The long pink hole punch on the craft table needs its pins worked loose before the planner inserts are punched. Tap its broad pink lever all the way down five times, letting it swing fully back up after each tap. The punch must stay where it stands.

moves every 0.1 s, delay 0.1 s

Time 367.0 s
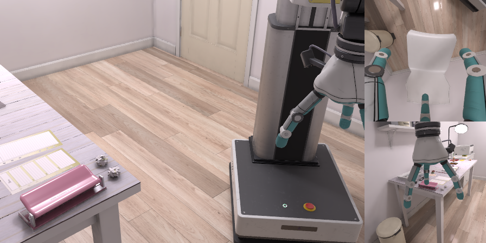C530 R557583382500600500600500492142t500418647i571541647m429541647e565522406

hold
Rt500508503i497498502m503498502
Rt500537510i482491507m517490507
Rt500569507i462482510m536479510
Rt500592490i451476507m547472508
Rt500581476i456478503m542475503
Rt500549478
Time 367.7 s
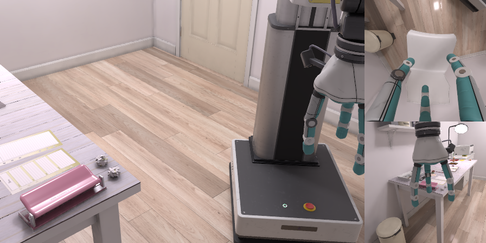C530 R557583382500600500600500492041t500497652i533523657m464520657e565522406

Ri493497500m509495499
Rt500506495i496498498m503498498
Rt500494504i492494491m505497492
Rt500481511i495494474m509495474
Rt500473513i502497458m502499459
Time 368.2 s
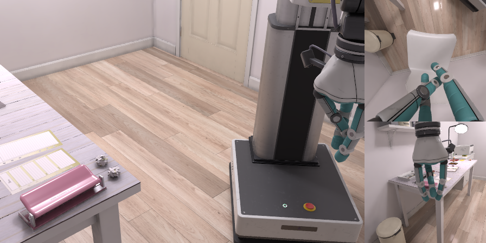C530 R557583382500600500600500492028t500529634i514512654m484509654e565522406

Rt500478509i506500464m496503463
Rt500480509i505504476m494506474
Rt500489504
Rt500495501i503502497m497502495
Rt500498500i502501496
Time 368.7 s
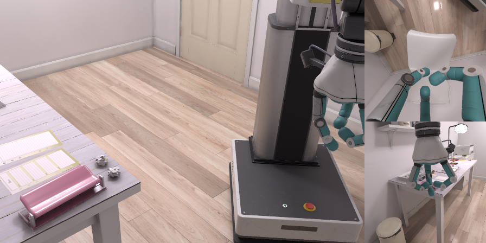C530 R557583382500600500600500492009t500502646i515509612m485509610e565522406

R492500502498500501500
R480500506495501502500
R466499510492501503500
R454498512489500504500
R448496513488500506500
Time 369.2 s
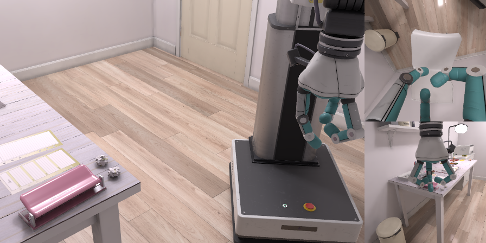C530 R546583385497600491600503491010t500500647i517510608m483509608e556522416

R447495514488499507500
R448494513489498507500
R448493513491497508500
R447493513492497508500
R447493513493497508500
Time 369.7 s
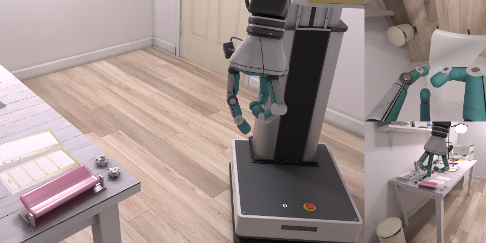C530 R517580392485595471599514493010t500500647i517510608m483509608e537522433

R448492513494497509500
R448492513495496510500
R448492513496496509500
R448493513497496509500
R448493512499495509500
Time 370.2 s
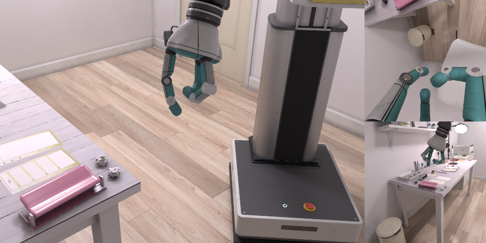C530 R487576399472588461596529498010t500500647i517510608m483509608e518522444

R448493512500495510500
R447494512500495509500
R448495512501495509500
R448496512502494509500
R448496512503494509500
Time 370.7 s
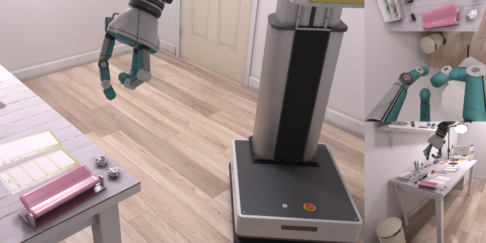C530 R458572406462583458589545508010t500500647i517510608m483509608e497522450

R447497513504494508500
R447497512505494508500
R454498510505494506500
R466499508504496504500
R480499505502498503500
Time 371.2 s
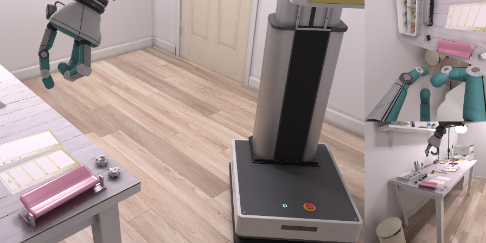C530 R433571413456580460581555521010t500500647i517510608m483509608e480522453

R493499502
hold
hold
R500500500
R500502500
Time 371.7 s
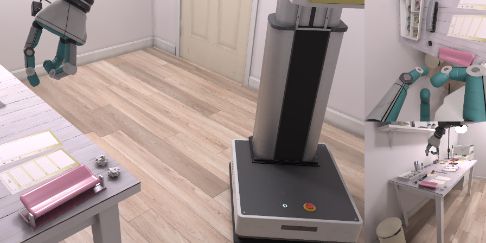C530 R428571414455580460579556524010t500500647i517510608m483509608e475522454

R500505500
R500510500e499510499
R500516500e499515499
R500521500e499520499
R500525500e498522499
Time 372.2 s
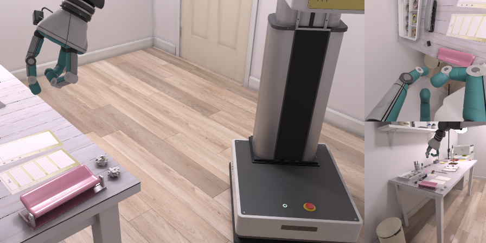C530 R428578414455580460579556524010t500500647i517510608m483509608e475529454

R500528500e497522497
R500529500e497522497
R500527500e498522498
R500526500e499522499
R500526500e499522499
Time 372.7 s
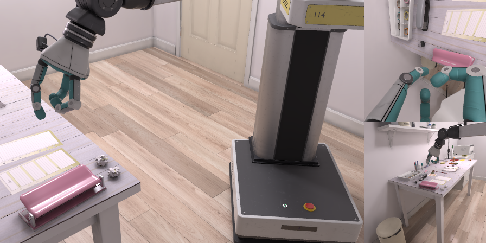C530 R428591414456581462580555524010t500500647i517510608m483509608e475541453

R500526500e499522499
R500525500e500522499
R500527500e499522499
R500527500e499522499
R500526500e499522499
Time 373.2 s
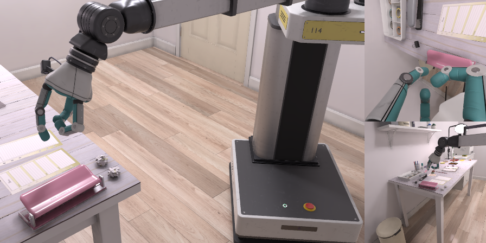C530 R428604414456581462580555524010t500500647i517510608m483509608e475554453

R500526500e500522500
R500526500e499522499
R500526500e500522499
R500525500e500522500
R500525500e500522500
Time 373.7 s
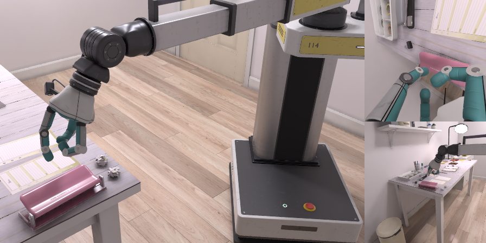C530 R428616414456581461580555524010t500500647i517510608m483509608e475566453

R500525500e500522500
R500522500e501522501
R500517500e502519502
R500511500e501512501
hold
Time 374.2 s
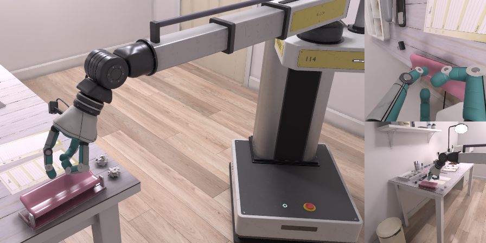C530 R428626414455580460579556523010t500500647i517510608m483509608e475576454

hold
hold
hold
R501506499504499496500
R501512498507499493500
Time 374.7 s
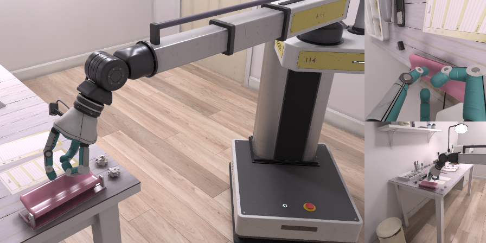C530 R428627414457582462580554525010t500500647i517510608m483509608e474577453

R500514498509500491500
R500513499509500491500
R499509499506500494500
Rt500502499
Rt500503499
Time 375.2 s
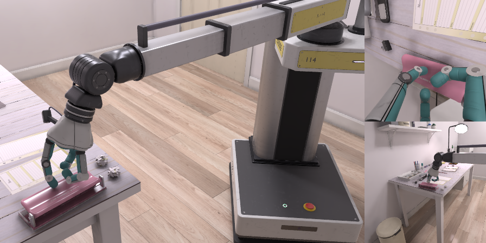C530 R428631414466589471585542530012t500497647i517510608m483509608e469577447

hold
R499504499500500499500t500504500
R500500499497500502500
R500495500494500505500t500505499
R501490500492500507500t500505498
R501488500493500508500
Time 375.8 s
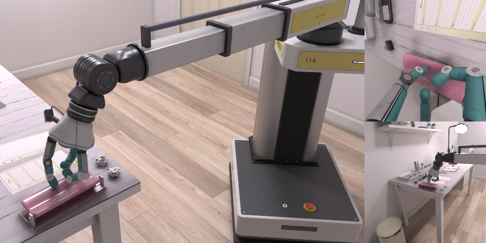C530 R428629414461585466583549528010t500499648i517510608m483509608e473577451

R500492500495500505500
R500497500t500500499
R499505500503500497500t500498501
R499510500507500493500t500497501
R499512499508500491500
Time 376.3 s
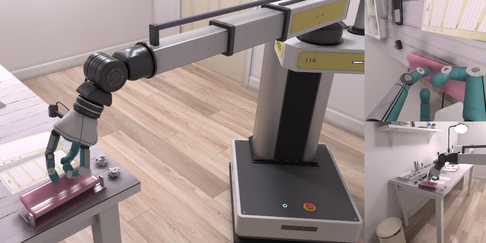C530 R428628414459583464581552527011t500502646i517510608m483509608e473577451

R499512499508500491500
R499509499505500494500
R500504499502500498500
R500500500498500503500
R500495500494500506500
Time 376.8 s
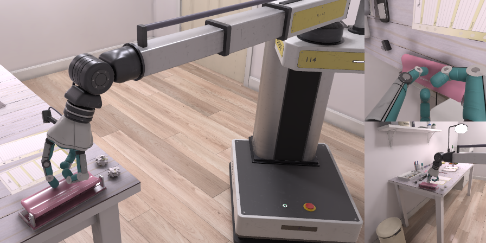C530 R428631414466589470585543530010t500499646i517510608m483509608e470577448

R501490500492500508500
R501488501492500508500
R500492501495500505500t500500501
R500497500
R499505499503500497500
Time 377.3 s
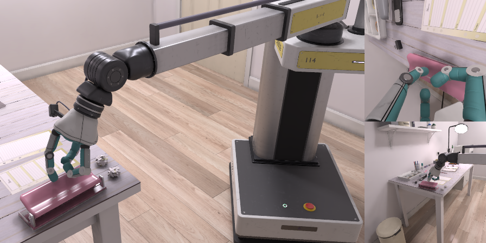C530 R428627414456581461580555525010t500500647i517510608m483509608e475577453

R499511499507500493500
R499513499508500491500
R499512499508500492500t500500499
R499508499505500495500
hold
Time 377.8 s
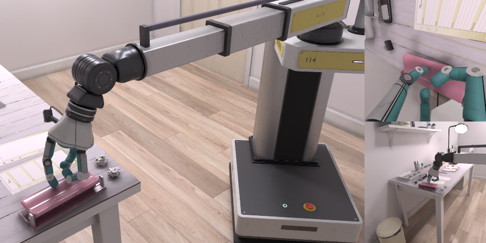C530 R428631414466589471585543530011t500498647i517510608m483509608e469577447

R500500500497500502500
R501495501494500506500
R502490501492500508500t500503500
R501488501492500508500
R500492501495500505500
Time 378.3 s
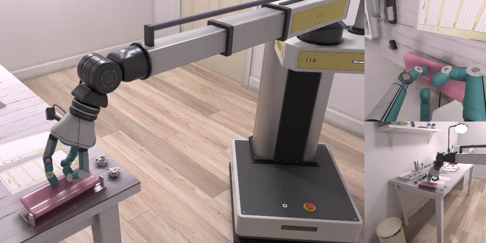C530 R429629414459584464582551527011t500499647i517510608m483509608e473577451

R500497500499500501500
R499505499503500496500t500499500
R499510499507500493500
R499512499508500491500
R499512499508500491500
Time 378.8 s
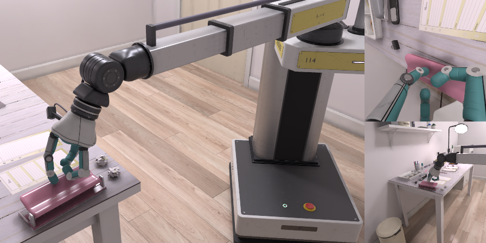C530 R428629414461586466583548528010t500500647i517510608m483509608e471577449

hold
hold
R500500500498500502500
R501495500494500506500
R501489501492500508500t500502500
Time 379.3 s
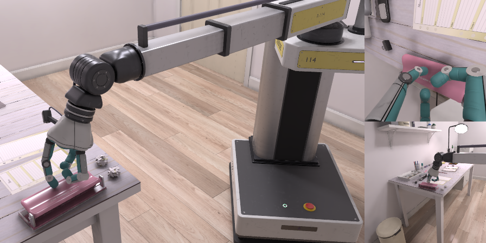C530 R428631414464588468584546529010t500499647i517510608m483509608e471577450

R501488501493500508500
R500492501495500505500
R501497500498500501500
R499505500503500497500t500499500
R499511499507500493500
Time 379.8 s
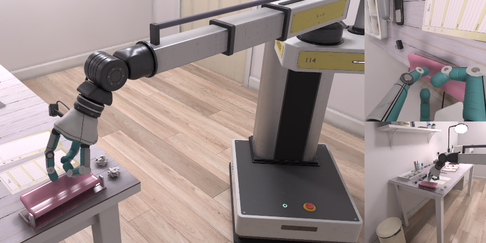C530 R428627414457582462580554525010t500501647i517510608m483509608e474577452

R499513499508500491500
R499512499508500492500
R499508499505500495500t500501500
hold
R500500500498500502500t500502500
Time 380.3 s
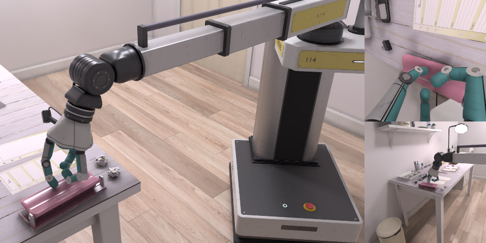C530 R428631414466589471585542531011t500498647i517510608m483509608e468577447

R501495500494500506500t500503500
R501490501492500508500
R501488501492500508500
R500492500495500505500t500502499
Rt500500499
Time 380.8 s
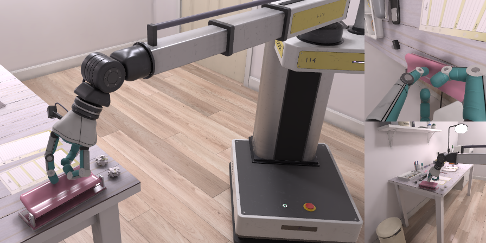C530 R428627414456581462580555525010t500501647i517510608m483509608e475577453

Rt500499500
hold
R500499501
R500496501e500496501
R500489500e500489500
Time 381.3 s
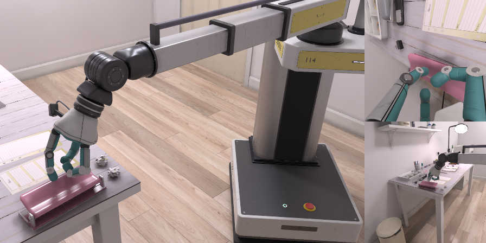C530 R428626414456581461579556525010t500500647i517510608m483509608e475576453

R500482500e501482500
R500476500e502479501
R500471500e504478503
R500472500e503478503
R500473500e502478501
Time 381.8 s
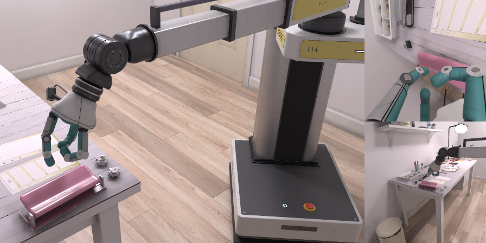C530 R428615414455580460579557524010t500500647i517510608m483509608e476567454

R500474500e501478501
R500474500e501478501
R500474500e501478501
R500474500e501478501
R500476500e500478500
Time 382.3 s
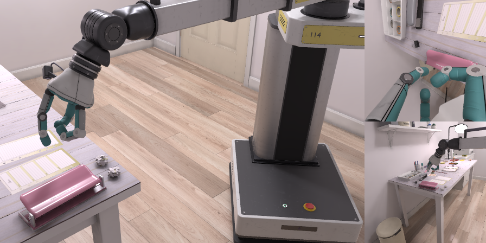C530 R428601414455580460579557524010t500500647i517510608m483509608e476552454

R500481500e498479498
R500489500e499488498
hold
hold
Rt500499500i500500501m500500501
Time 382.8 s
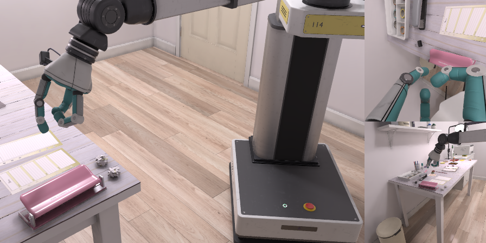C530 R428596414456581461579555525010t500500647i517510608m483509608e475547453

Rt500486505i504502513m496502513
Rt500458509i519511533m481511533
Rt500440506i542524538m458524538
Rt500436496i550529525m450529525
hold
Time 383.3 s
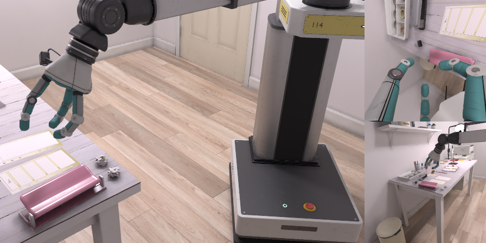C530 R428596414456581461579555525101t500444655i552530648m448530648e475547453

Rt500474492i519511499
hold
hold
hold
Rm499501500
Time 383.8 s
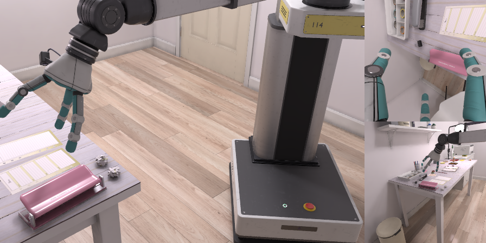C530 R428596414456581461579555525142t500418647i571541647m430540647e475547453

hold
hold
hold
hold
hold
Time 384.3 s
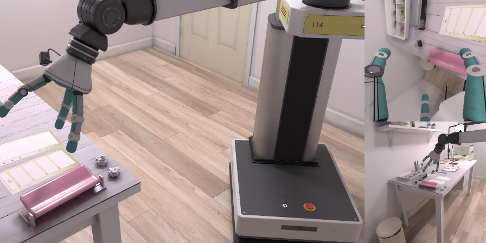C530 R428596414456581461579555525142t500418647i571541647m429541647e475547453

hold
hold
hold
hold
hold
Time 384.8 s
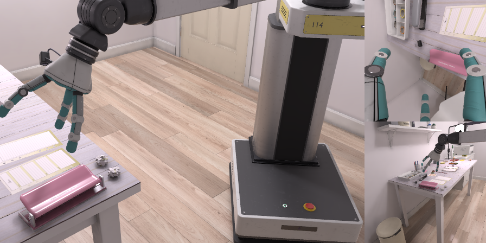C530 R428596414456581461579555525142t500418647i571541647m429541647e475547453

done
